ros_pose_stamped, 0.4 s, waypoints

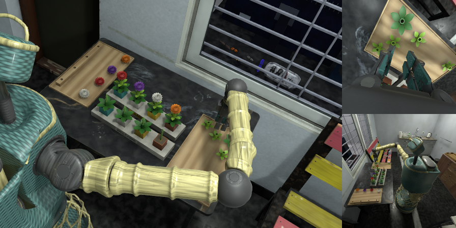R 690 -539 156, -1 1 -100, -95 -32 0, 32. Base. Camera -382 -664 1428, 60 20 -77, 48 -86 15
pose: {position: {x: 0.6895, y: -0.5391, z: 0.1558}, orientation: {x: -0.813, y: 0.583, z: 0.006, w: 0.003}}
gripper: {position: 0.0320}
base: {forward: 0.0000, left: 0.0000, turn_left: 0.000}

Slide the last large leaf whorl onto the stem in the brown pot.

pose: {position: {x: 0.7328, y: -0.6174, z: 0.0789}, orientation: {x: -0.813, y: 0.583, z: 0.000, w: 0.001}}
base: {forward: -0.0001, left: 0.0000, turn_left: 0.000}
